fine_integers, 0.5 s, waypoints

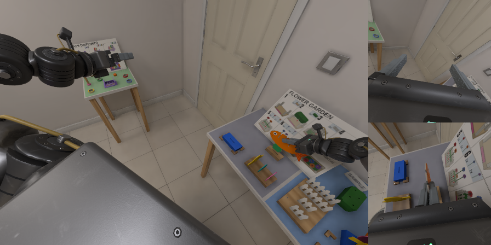R 739 -189 146, 37 66 -66, 87 -49 0, 3. L 418 528 514, 94 18 -29, 27 -91 33, 110. Camera 116 41 742, 56 36 -75, 54 -84 0
73945,-18950,14596,-21879,-12806,-9927,277,41767,52776,51446,23630,6439,18083,11000

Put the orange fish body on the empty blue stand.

70210,-3768,17183,-21840,-12815,-9925,0,41758,52854,51419,23633,6463,18086,11000
